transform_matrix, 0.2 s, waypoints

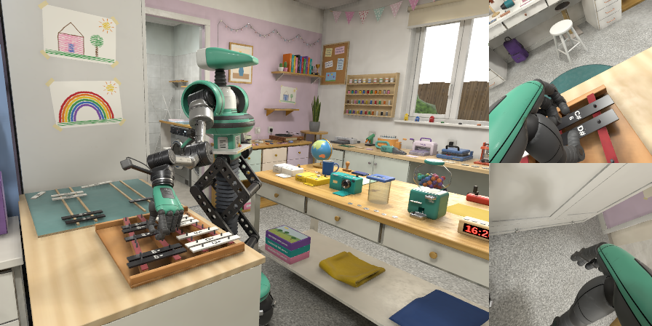R 316 -242 64, -24 -14 -96, 97 1 -24, 96, tips 15 -12 123, 21 106 124, 4 106 125, -13 107 122, -28 104 102. L -136 857 80, 16 20 -97, 80 -60 0, 15, tips 17 -26 107, 17 -68 108, 7 -44 74, -10 -40 66, -21 -40 59. Base. Camera -570 1511 442, 28 -94 -20, -96 -29 3
right matrix: -0.046 0.970 -0.237 0.316 0.990 0.012 -0.141 -0.242 -0.134 -0.241 -0.961 0.064; gripper: 0.096; thumb: 0.015 -0.012 0.123; index: 0.021 0.106 0.124; middle: 0.004 0.106 0.125; ring: -0.013 0.107 0.122; little: -0.028 0.104 0.102
left matrix: 0.582 0.798 0.156 -0.136 0.772 -0.603 0.201 0.857 0.254 0.004 -0.967 0.080; gripper: 0.015; thumb: 0.017 -0.026 0.107; index: 0.017 -0.068 0.108; middle: 0.007 -0.044 0.074; ring: -0.010 -0.040 0.066; little: -0.021 -0.040 0.059
base: 0.000 0.000 0.000

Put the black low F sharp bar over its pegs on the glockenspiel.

left matrix: 0.582 0.798 0.156 -0.136 0.772 -0.603 0.201 0.857 0.255 0.004 -0.967 0.080; gripper: 0.014; thumb: 0.016 -0.026 0.107; middle: 0.007 -0.043 0.074; ring: -0.010 -0.041 0.065
base: 0.001 0.000 -0.011
